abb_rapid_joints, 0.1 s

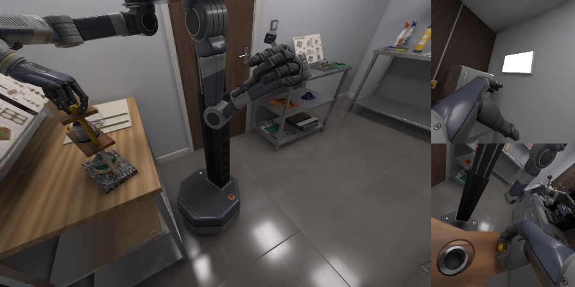R joints -3 89 -81 40 118 -106 -102, 484 41 1180, -1 0 -100, -88 48 0, 18, tips 15 29 124, 24 62 125, 6 63 125, -10 40 62, -21 39 56. L joints 89 11 20 113 101 -93 -11, 240 479 1280, 92 -28 -26, -38 -63 -67, 96, tips 15 12 123, 21 -106 124, 4 -106 125, -13 -107 122, -28 -104 102. Torso joints 745. Base. Camera 497 667 1385, -53 -58 -62, -71 70 -5
T_ROB_R: MoveAbsJ [-2.6,89.0,-80.5,39.9,118.4,-105.9,-102.4], vmax, fine, tool0;
T_ROB_R: g_MoveTo 18.2;
T_ROB_R: Set_thumb [15.3,29.3,124.1];
T_ROB_R: Set_index [23.7,62.3,124.7];
T_ROB_R: Set_middle [6.4,62.7,125.2];
T_ROB_R: Set_ring [-9.8,39.8,62.2];
T_ROB_R: Set_little [-20.9,39.1,56.0];
T_ROB_L: MoveAbsJ [88.6,11.0,19.6,112.6,101.4,-92.7,-10.6], vmax, fine, tool0;
T_ROB_L: g_MoveTo 96.0;
T_ROB_L: Set_thumb [15.0,12.0,123.1];
T_ROB_L: Set_index [21.1,-105.7,124.2];
T_ROB_L: Set_middle [4.0,-106.2,125.3];
T_ROB_L: Set_ring [-12.5,-106.9,121.5];
T_ROB_L: Set_little [-28.1,-104.4,102.2];
Set_torso [745.1];
Set_base [0.0,0.0,0.0];

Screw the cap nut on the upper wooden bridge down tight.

T_ROB_R: MoveAbsJ [4.9,88.0,-80.0,51.0,119.1,-95.2,-86.5], vmax, fine, tool0;
T_ROB_R: g_MoveTo 3.5;
T_ROB_R: Set_thumb [16.4,43.0,120.4];
T_ROB_R: Set_index [22.7,57.4,123.3];
T_ROB_R: Set_middle [6.3,55.0,122.3];
T_ROB_R: Set_ring [-9.9,39.9,59.5];
T_ROB_R: Set_little [-20.4,39.7,54.1];
T_ROB_L: MoveAbsJ [88.6,11.1,19.6,112.8,101.4,-92.7,-10.4], vmax, fine, tool0;
Set_base [0.0,0.1,0.0];
